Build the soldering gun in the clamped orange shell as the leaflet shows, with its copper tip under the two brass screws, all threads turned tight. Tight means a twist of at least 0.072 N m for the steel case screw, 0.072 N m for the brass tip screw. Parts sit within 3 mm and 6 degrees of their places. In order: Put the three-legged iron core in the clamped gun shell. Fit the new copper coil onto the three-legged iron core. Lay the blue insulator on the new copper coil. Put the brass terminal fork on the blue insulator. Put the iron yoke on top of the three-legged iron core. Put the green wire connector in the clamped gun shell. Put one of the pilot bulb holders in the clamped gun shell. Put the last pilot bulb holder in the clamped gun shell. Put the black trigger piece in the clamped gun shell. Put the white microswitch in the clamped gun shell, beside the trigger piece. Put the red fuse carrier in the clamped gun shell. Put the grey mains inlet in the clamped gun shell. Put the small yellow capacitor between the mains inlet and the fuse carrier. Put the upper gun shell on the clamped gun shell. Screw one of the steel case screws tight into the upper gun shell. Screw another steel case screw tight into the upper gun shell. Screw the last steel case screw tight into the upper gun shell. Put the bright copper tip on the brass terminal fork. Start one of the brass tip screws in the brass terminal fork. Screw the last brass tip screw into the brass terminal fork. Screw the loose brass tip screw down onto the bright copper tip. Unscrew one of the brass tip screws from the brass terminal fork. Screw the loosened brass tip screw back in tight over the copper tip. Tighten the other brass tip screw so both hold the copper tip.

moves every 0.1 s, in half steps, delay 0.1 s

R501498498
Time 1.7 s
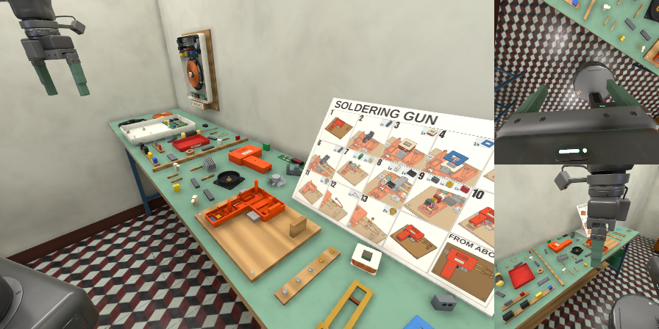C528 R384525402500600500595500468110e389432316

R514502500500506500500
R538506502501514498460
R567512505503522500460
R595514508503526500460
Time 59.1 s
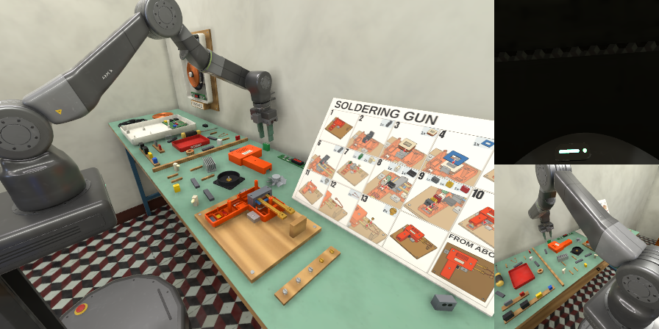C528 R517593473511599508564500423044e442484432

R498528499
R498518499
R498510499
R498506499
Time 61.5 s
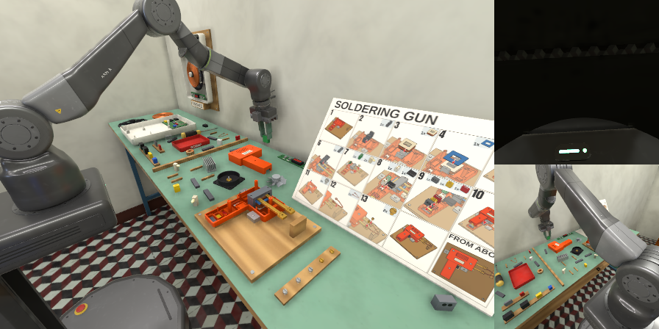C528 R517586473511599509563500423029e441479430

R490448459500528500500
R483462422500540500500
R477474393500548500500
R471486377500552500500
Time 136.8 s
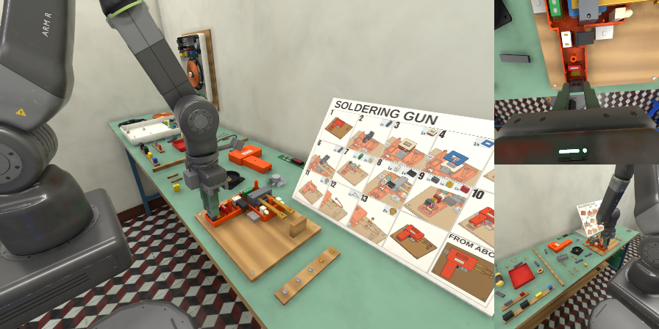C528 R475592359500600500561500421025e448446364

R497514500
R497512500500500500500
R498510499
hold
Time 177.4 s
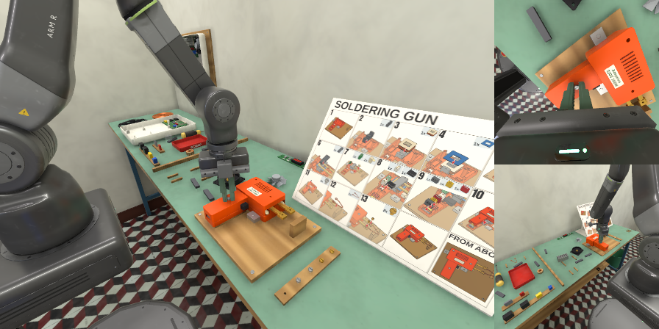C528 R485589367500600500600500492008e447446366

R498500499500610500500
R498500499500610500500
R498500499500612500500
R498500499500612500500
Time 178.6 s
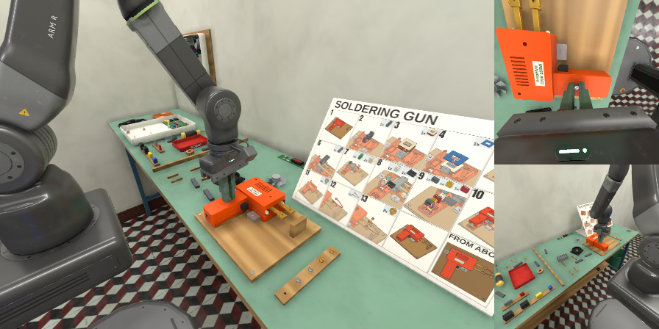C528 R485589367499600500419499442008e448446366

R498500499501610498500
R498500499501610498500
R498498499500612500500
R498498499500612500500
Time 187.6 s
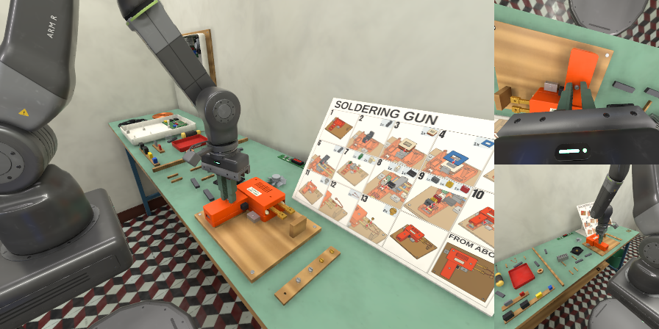C528 R485589367500600500408499540014e448446366

R498498499500394500500
R497500500500394500500
R500500500500394500500
R497498500500394500500
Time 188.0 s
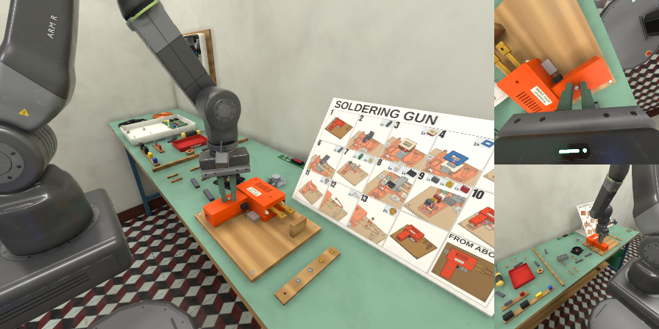C528 R485589367500600500407500463014e448446366

R498498499500394500500
R498498499500394500500
R498500499500394500500
R498500499500394500500
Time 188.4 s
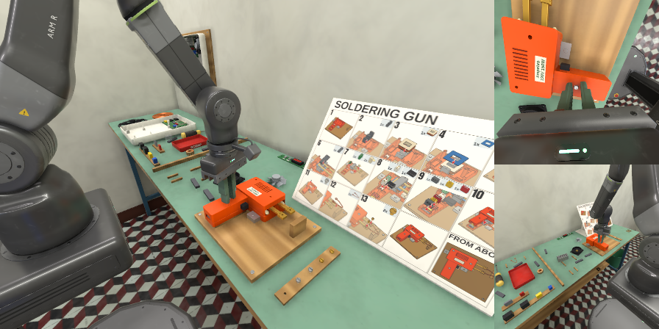C528 R485589367500600500460500409014e448446366

R498500499500392500500
R500498500500392500500
R499498502500394500500
R497498500500394500500
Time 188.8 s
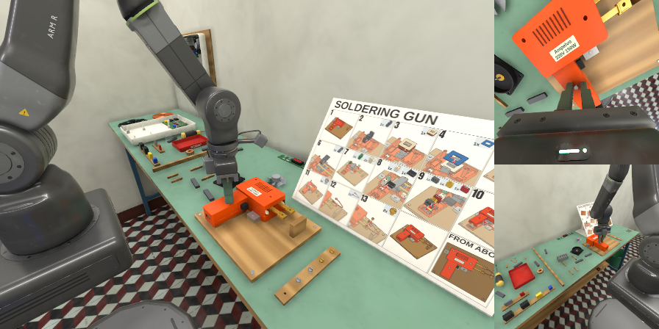C528 R485589367500600500536500407014e448446366

R498498499500394500500
R498500499500394500500
R498500499500394500500
R498500499500392500500
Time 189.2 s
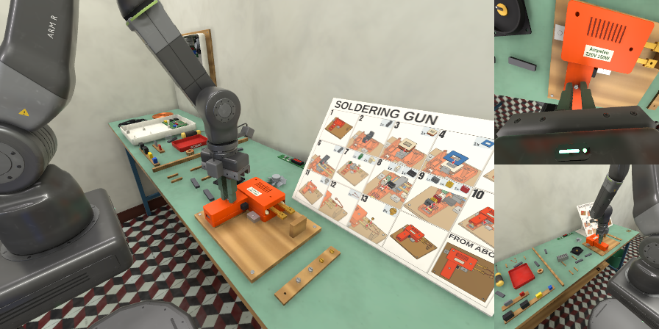C528 R485589367500600500591500459014e448446366

R498498499500392500500
R499498502500394500500
R499498502500394500500
R498500499500394500500
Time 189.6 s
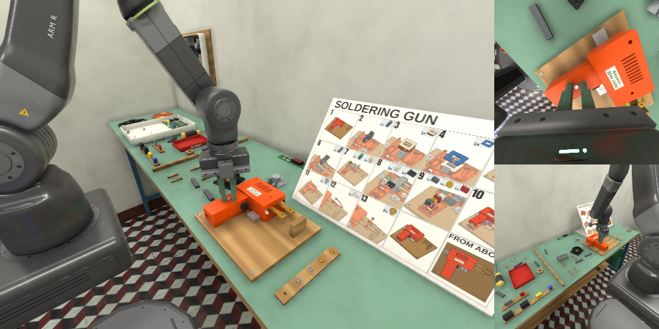C528 R485589367500600500593500536014e448446366

R498500499501394498500
R498498499501394498500
R498498499500394500500
R498498499500392500500
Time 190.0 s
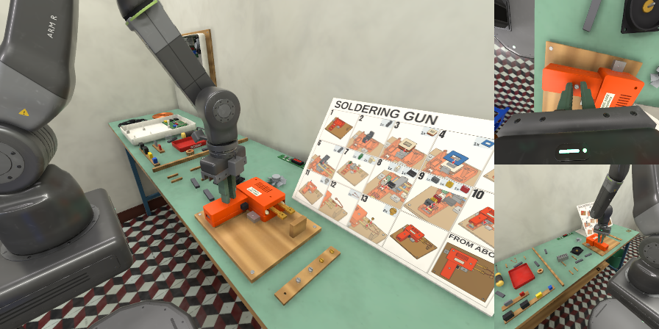C528 R485589367500600500541500591014e448446366

R497498500500392500500
R497498500500402500486
R498498499500440500500
R500500500500482500500
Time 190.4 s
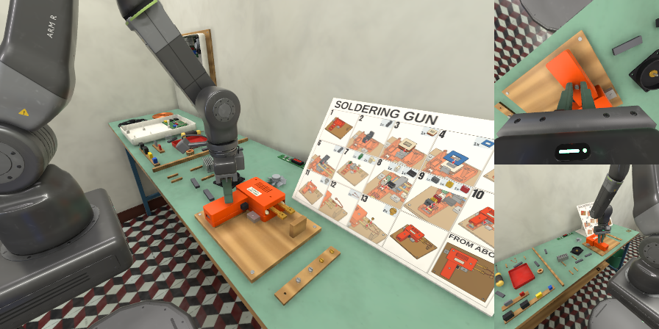C528 R485589367500600500477500597014e448446366

R500500500500514500500
R498500499500536500500
R498500499500568500500
R498500499500594500500
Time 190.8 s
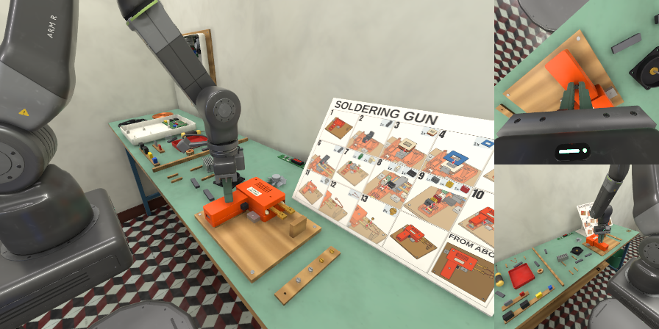C528 R485589367500600500503500600008e448446366

R498500499500608500500
R498500499498612499500
R498500499498612499500
R498500499500610500500
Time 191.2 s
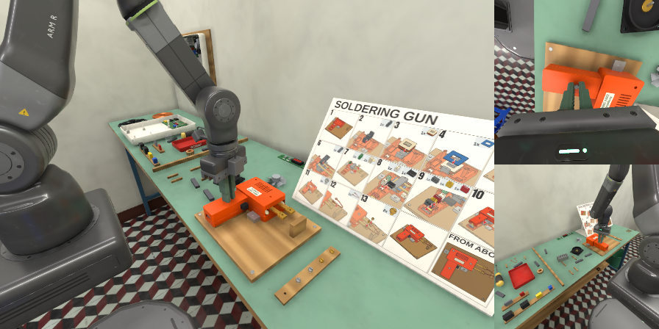C528 R485589367500600500574500567008e447446366

R498500499500610500500
R498500499500612500500
R498500499500612500500
R498500499500610500500
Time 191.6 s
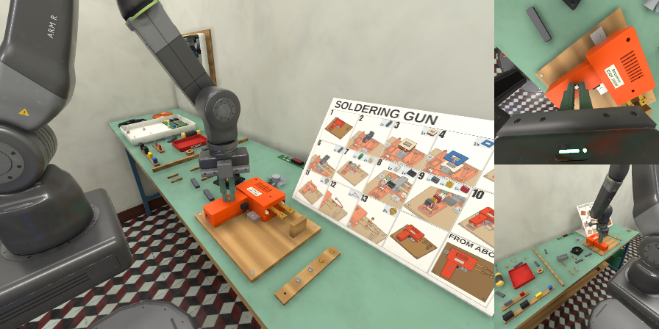C528 R485589367500600500600500492008e448446366

R498500499500610500500
R498500499500610500500
R498500499500612500500
R498498499500612500500
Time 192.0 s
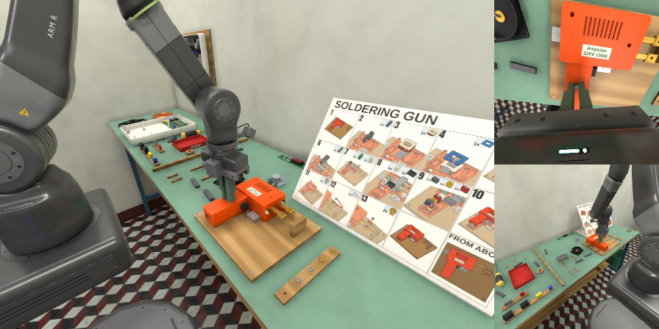C528 R485589367500600500563500422008e448446366

R498498499500610500500
R498498499500610500500
R498498499500612500500
R498498499500612500500
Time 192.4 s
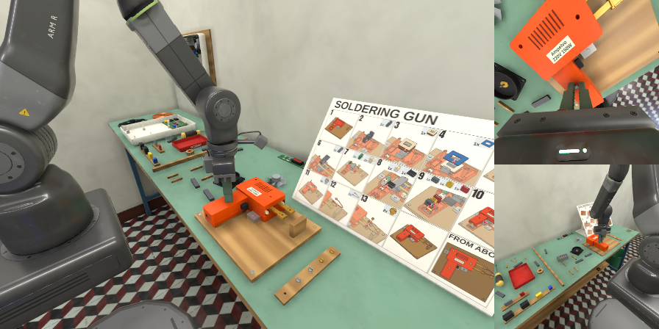C528 R485589367500600500486500401008e448446366

R498498499500610500500
R498498499500610500500
R500498497500612500500
R500498497500612500500
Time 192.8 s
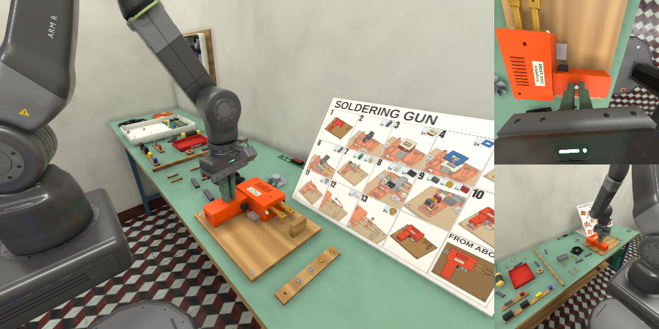C528 R485589367499600500418500442008e448446366

R498498499498610499500
R498498499498610499500
R498498499500610500500
R498498499500612500500
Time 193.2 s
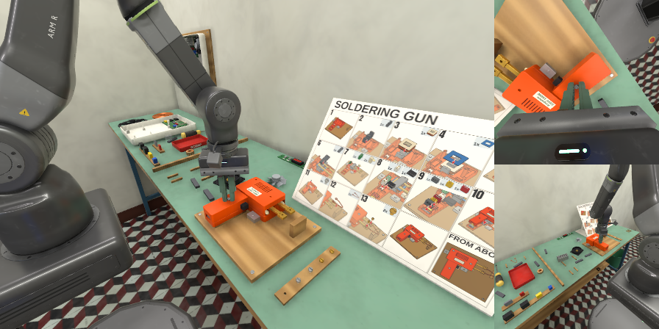C528 R485589367500600500402500519008e448446366

R498498499500612500500
R498498499500604500510
R498498499500566500506
hold
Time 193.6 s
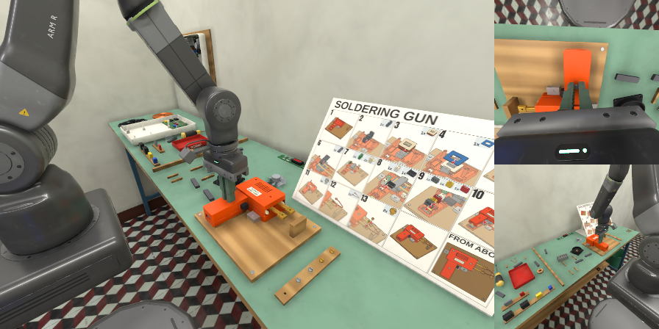C528 R485589367500600501437499577008e448446366

R498498499498504499500
hold
R498500499500500500500
R498500499
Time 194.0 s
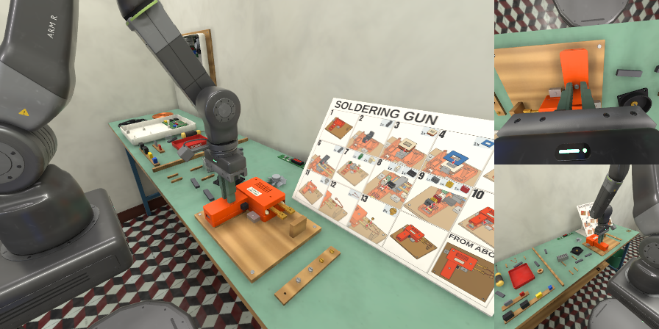C528 R485589367500600500438500579014e448446366

hold
hold
R498498499500454500500
R498498499500408500500
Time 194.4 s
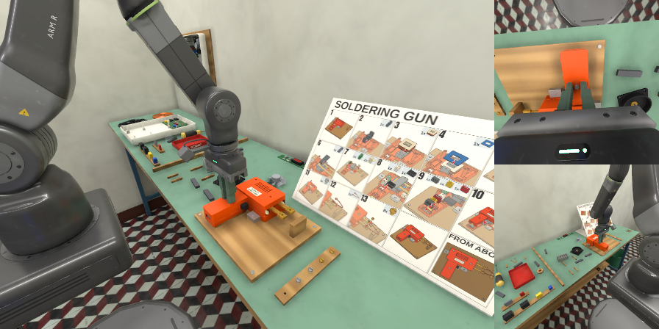C528 R485589367500600500429500570014e448446366

R498498499500390500500
R497500500500390500500
R497500500500388500500
R498500499500388500500
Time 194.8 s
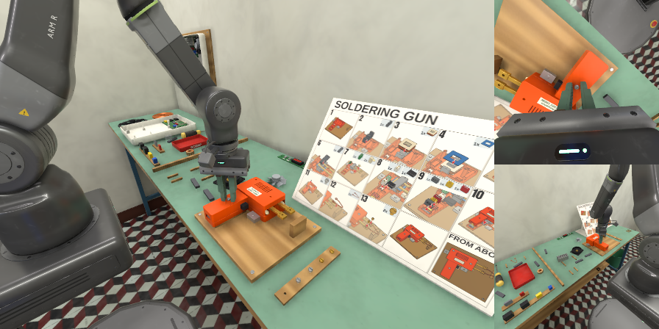C528 R485589367500600500400500497014e448446366

R498498499500388500500
R498498499502388501500
R500498500502388501500
R500500500500388500500
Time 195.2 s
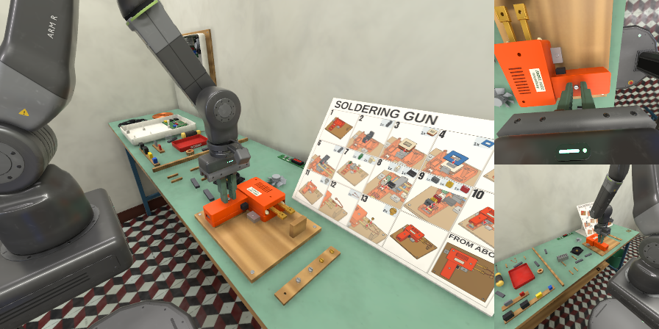C528 R485589367499600500434500425014e448446366

R497500500500388500500
R497498500500388500500
R498498499500388500500
R498498499500388500500
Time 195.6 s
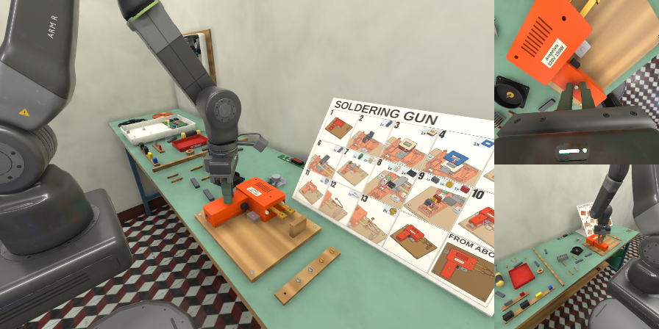C528 R485589367500600500511500401014e448446366

R498500499500388500500
R498500499500388500500
R498498499500388500500
R498498499500396500486
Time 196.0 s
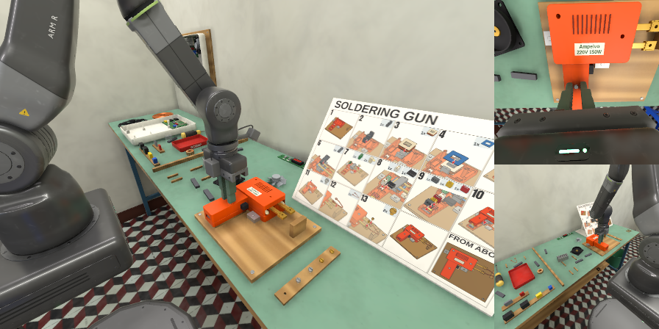C528 R485589367500600499580500440014e448446366

R498498499500436500500
R497498500500482500500
R499498502501514498500
R500500500501534498500
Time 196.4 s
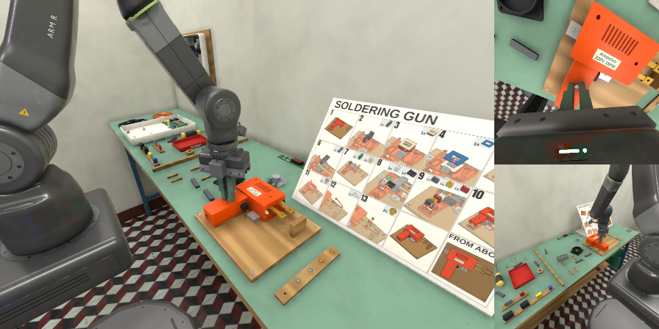C528 R485589367500600500592500461008e447446366

R500500500500566500500
R500500500500592500500
R500500500500604500500
R500500500500608500500
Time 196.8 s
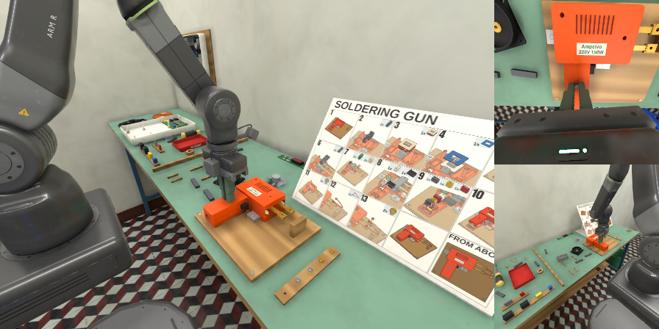C528 R485589367500600500554500416008e448446366

R500500500500608500500
R501500498498608499500
R501500498498608499500
R501500498500608500500
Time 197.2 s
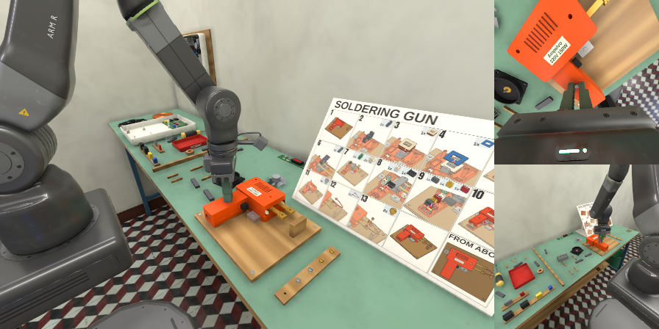C528 R485589367499600499478499402008e448446366

R500500497501608498500
R500500497500608497500
R498500499498606499500
R498500499500606500500
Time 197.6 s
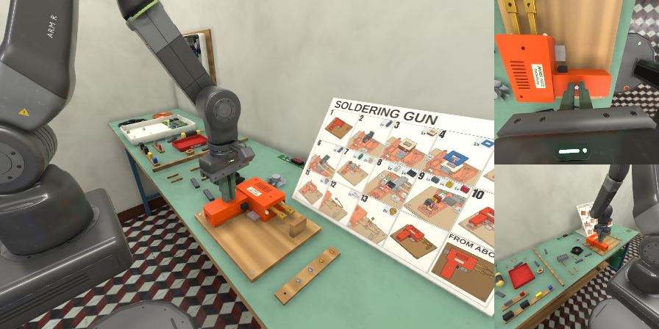C528 R485589367500600500416500446008e448446366

R498500499500608500500
R498500499500608500500
R497500500500608500500
R499500502501608498500
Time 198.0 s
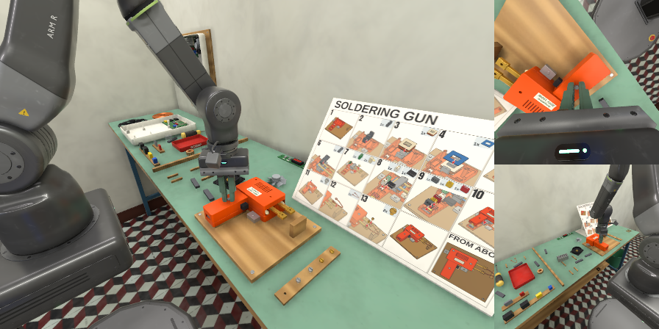C528 R485589367499600500402499522008e448446366

R500500500500608500500
R500498500500600500510
R500498500500564500506
hold
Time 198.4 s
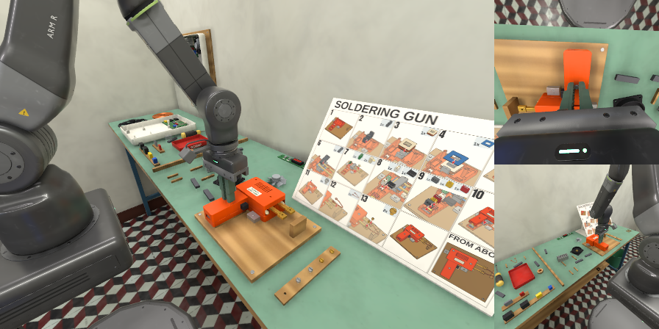C528 R485589367499600500436499577013e448446366

R498502499500504500500
hold
R498502499
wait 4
R498488499
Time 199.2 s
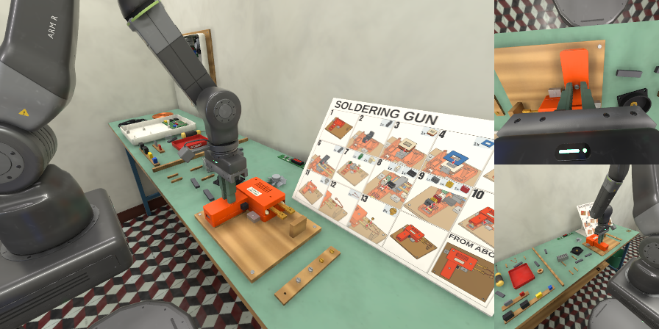C528 R485589367499600500438499578014e448446366

R500474497500496500505
R506468487501472498500
R517470473501444498500
R529478455500422500500
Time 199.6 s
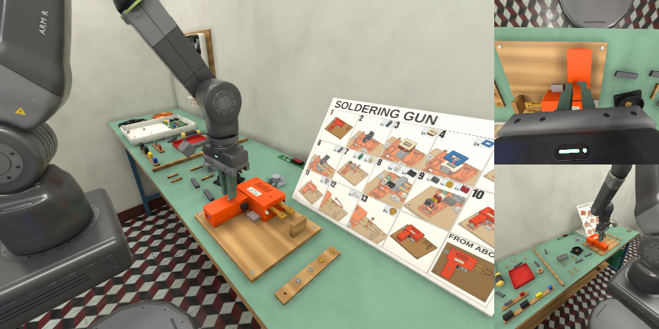C528 R487584364500600501423499564019e444443362

R541486438498406499500
R548492428498400499500
R549494427500398500500
R550498425500398500500
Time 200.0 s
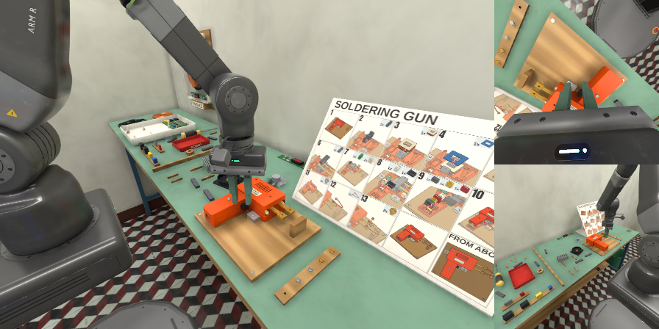C528 R497582350500600501400500499019e449444354

R550500425498396499500
R550500425498396499500
R549500427500398500500
R548506428500398500500
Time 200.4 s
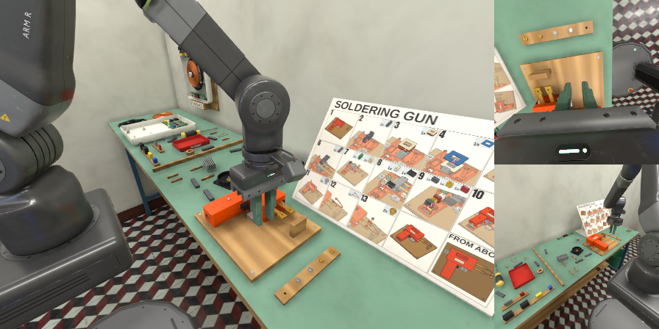C528 R509582335499600501428500431019e456448345

R547514430498398499500
R541524438498398499500
R534534448498398499500
R524542463498398499500
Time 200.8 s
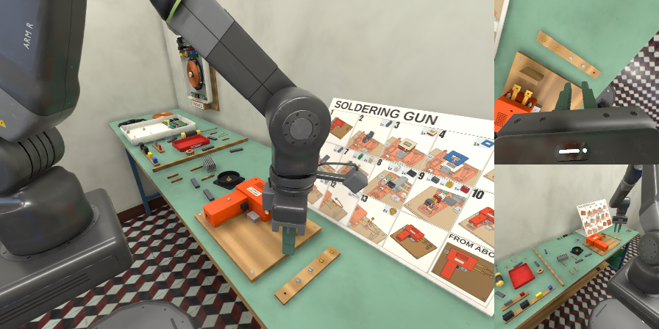C528 R518587321499600500494500400019e465454338

R513544478500400500500
R505538489500412500500
R501528496498428499500
R500514500500458497500
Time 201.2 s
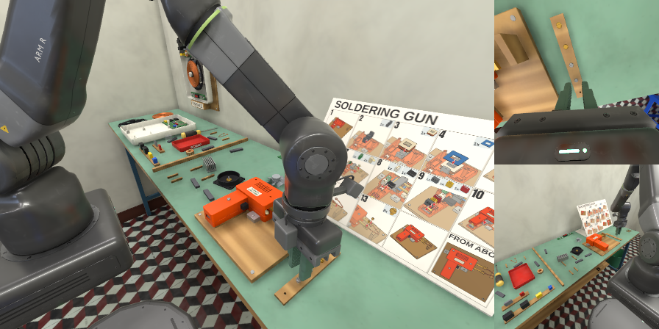C528 R521595318500600500555500417019e472460336

hold
R497498500500498500500
hold
hold
R497506500
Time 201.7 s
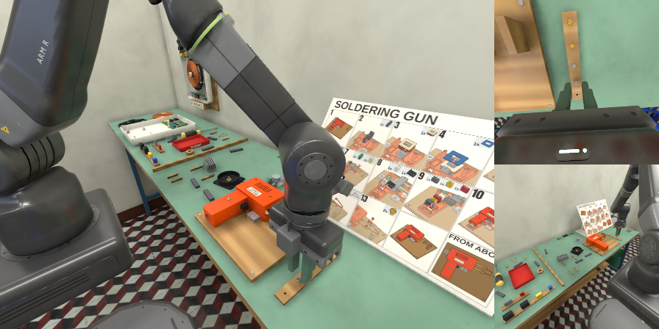C528 R521596318500600500561500421019e472460336

R497514500
R497520500
R497520500
R497516500
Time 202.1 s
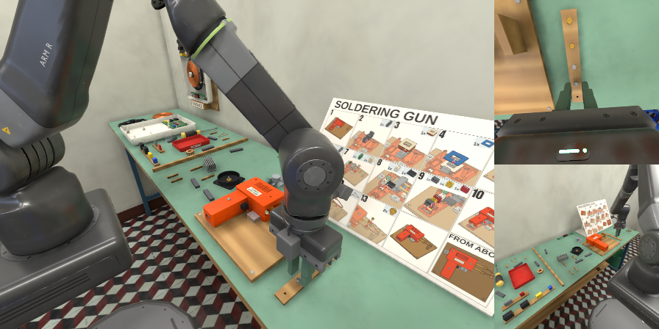C528 R520599318500600500561500421019e474463336

R497512500
hold
R497500500
hold
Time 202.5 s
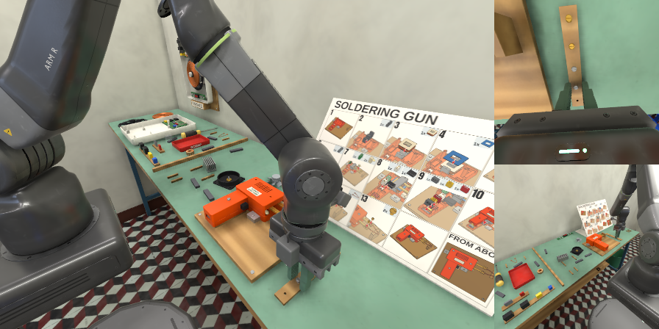C528 R520602318500600500561500421019e475464336

hold
hold
R498498503
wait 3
R497498500500500500481
hold
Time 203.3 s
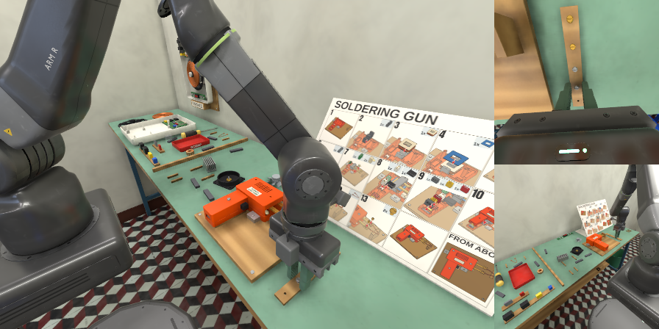C528 R520602318500600500561500421019e475464337

hold
hold
hold
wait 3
R497490500
